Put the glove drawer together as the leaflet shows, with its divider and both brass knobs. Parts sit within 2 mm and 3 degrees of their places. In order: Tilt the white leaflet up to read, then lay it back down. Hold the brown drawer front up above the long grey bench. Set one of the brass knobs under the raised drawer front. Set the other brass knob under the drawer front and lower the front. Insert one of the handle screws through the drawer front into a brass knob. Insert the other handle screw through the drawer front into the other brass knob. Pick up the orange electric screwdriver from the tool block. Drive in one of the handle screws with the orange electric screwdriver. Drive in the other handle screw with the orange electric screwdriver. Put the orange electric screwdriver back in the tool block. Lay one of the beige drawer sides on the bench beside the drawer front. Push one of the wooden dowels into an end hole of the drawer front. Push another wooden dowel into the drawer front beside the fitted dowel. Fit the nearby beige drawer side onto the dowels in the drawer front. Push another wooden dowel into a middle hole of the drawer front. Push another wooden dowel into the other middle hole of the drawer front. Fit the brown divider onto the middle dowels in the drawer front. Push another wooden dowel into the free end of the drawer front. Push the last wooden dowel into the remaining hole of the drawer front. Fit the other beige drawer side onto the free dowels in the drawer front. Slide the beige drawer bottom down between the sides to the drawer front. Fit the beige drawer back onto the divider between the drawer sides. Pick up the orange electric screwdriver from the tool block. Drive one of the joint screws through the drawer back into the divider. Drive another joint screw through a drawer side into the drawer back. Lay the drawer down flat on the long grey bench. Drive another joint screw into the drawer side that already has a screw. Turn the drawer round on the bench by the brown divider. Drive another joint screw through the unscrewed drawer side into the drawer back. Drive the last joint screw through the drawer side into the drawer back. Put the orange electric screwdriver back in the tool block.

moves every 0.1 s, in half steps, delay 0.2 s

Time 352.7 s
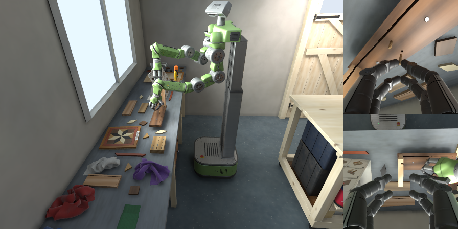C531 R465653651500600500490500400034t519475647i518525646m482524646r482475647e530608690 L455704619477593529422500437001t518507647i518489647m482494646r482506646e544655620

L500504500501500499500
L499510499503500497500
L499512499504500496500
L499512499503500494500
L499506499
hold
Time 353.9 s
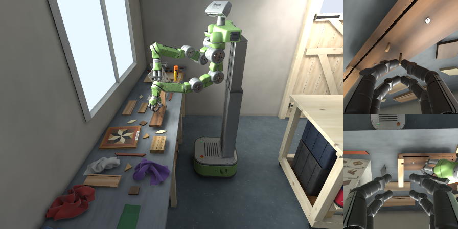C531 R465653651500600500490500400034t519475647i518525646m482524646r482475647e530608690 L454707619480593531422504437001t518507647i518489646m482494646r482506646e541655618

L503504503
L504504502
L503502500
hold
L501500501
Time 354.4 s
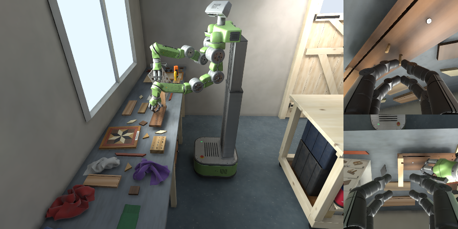C531 R465653651500600500490500400034t519475647i518525646m482524646r482475647e530608690 L454708619480593531422504437001t518507647i518490646m482494646r482506646e541656619

hold
hold
L503502503
L503506503
hold
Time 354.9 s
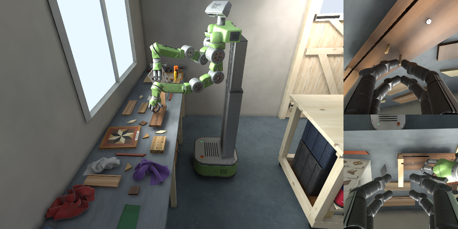C531 R465653651500600500490500400034t519475647i518525646m482524646r482475647e530608690 L454708619480593531422504437001t518507647i518490646m482494646r482506646e541656618

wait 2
Lt500497499i500504499m500503499r500497499
Lt500499500i500501500m500501500r500499500
Lt500501500i500499500m500499500r500501500
Lt500502500i500498500m500498500r500502500
Lt500502500i500498500m500498500r500502500
Lt500503500i500497500m500497500r500503500
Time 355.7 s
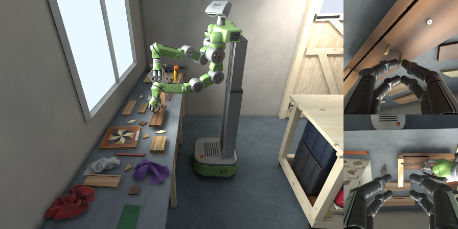C531 R465653651500600500490500400034t519475647i518525646m482524646r482475647e529608690 L454709619480593531422504437003t518508647i518489646m482493647r482507647e541656619

Lt500507499i500494500m500493500r500507500
Li500495500m500493500
Li500498500r500505500
Li500501500
hold
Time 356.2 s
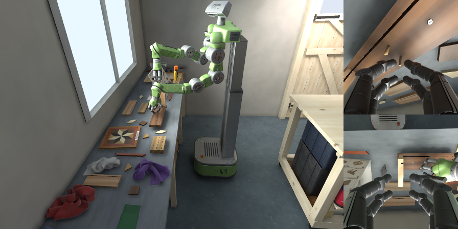C531 R465653651500600500490500400034t519475647i518525646m482524646r482475647e530608690 L454709619480593531422504437015t518515647i518483646m482487646r482513646e541656619

hold
L503488500
L503470500
Re497498500 L501452501e492490497
L501444501
L501446501
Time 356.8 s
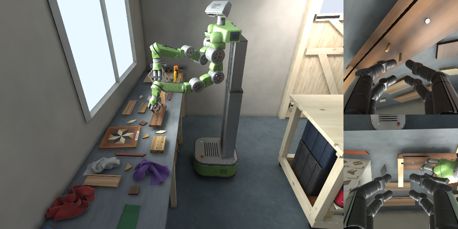C531 R465653651500600500490500400034t519475647i518525646m482524646r482475647e530608690 L454705618480593531422504437016t518516646i518484646m482484647r482516646e541655618

L503456503
L503470503
hold
hold
hold
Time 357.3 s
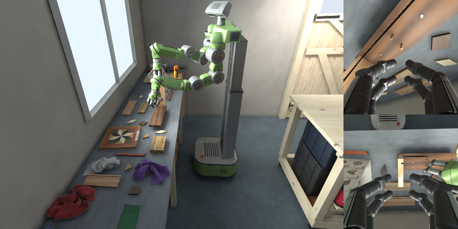C531 R465653651500600500490500400034t519475647i518525646m482524646r482475647e530608690 L454695619480593531422504437016t518516646i518484646m482484647r482516646e540651618

B503503500
B510512500
B519524500
B528535500
B534542500
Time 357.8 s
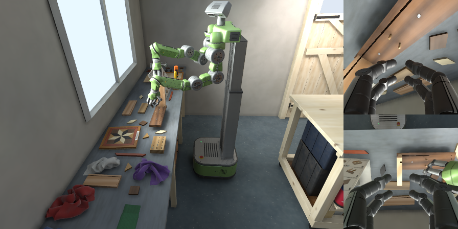C531 R463652649499600500490500400034t519475647i518525646m482524646r482475647e528608689 L452694617480593530422503437016t518516646i518484646m482484647r482516646e538651617

B537545500
B536544500
B531538500
B523529500
B513516500
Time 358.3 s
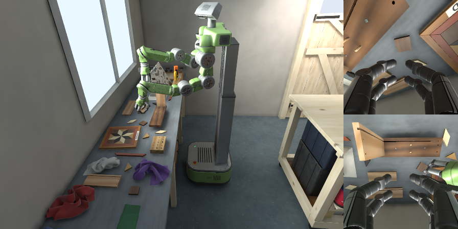C531 R441654627500600501490501400034t519475647i518525646m482524646r482475647e509608670 L430696595481593531422505437016t518516646i518484646m482484647r482516646e519651598

hold
hold
hold
hold
hold
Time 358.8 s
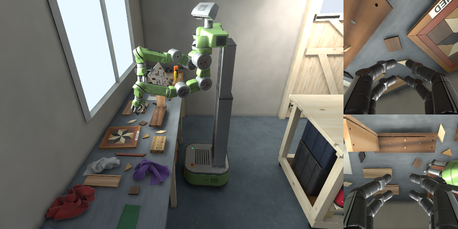C531 R438653624500600500490500400034t519475647i518525646m482524646r482475647e502608663 L426694592480593531422504437016t518516646i518484646m482484647r482516646e513651591

hold
hold
hold
hold
hold
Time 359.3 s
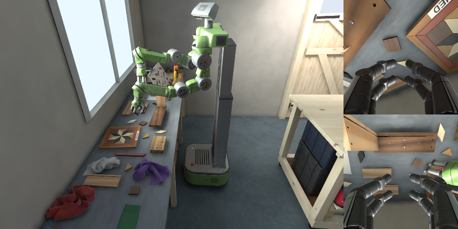C531 R436653622500600500490500400034t519475647i518525646m482524646r482475647e502608663 L425695590480593531422504437016t518516646i518484646m482484647r482516646e512651590

R499516520500514500500t500498500i500502500m500502500r500498500e496522507 Le496498498
R490536536500532500500t500492500i500508500m500508500r500492500
R486556555500546500500t500487500i500513500m500513500r500487500
R484562567500556500500t500484500i500516500m500517500r500484500
R488570575500562500500t500483500i500518500m500518500r500482500
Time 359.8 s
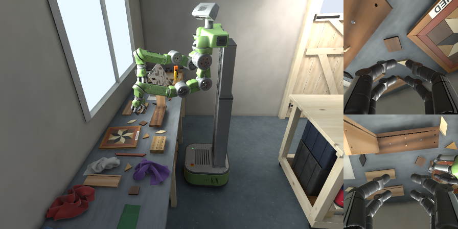C531 R436658628500600500476500403043t519470647i518529646m482529647r482471647e502611664 L426695591480593531422504437016t518516646i518484646m482484647r482516646e512651591

R488570577500564500500t500487500i500515500m500515500r500485500
R486570576500562500500i500509500
R485570575500562500500
R485572575501562501500
R486572576501564501500
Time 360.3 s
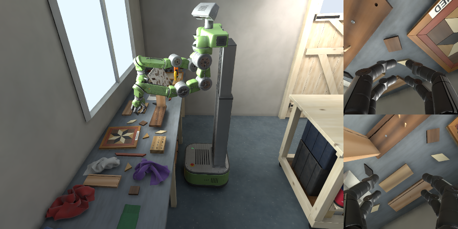C531 R431676647501600500428501430084t519450647i518550647m482550647r482450647e502621674 L426695591480593531422504437016t518516646i518484646m482484647r482516646e512651591

R488572577501564501500
R489570576499562501500
R491566572499558501500
R491560566500554503500
R493548554501544501500
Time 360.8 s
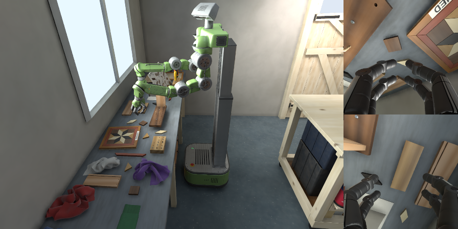C531 R427696666501600500402501480085t519449647i518551647m482551647r482449647e502630683 L426695591480593531422504437016t518516646i518484646m482484647r482516646e512651590

R496536539501532501500
R498516521500516503500
R501504507
hold
R504498502500500500500
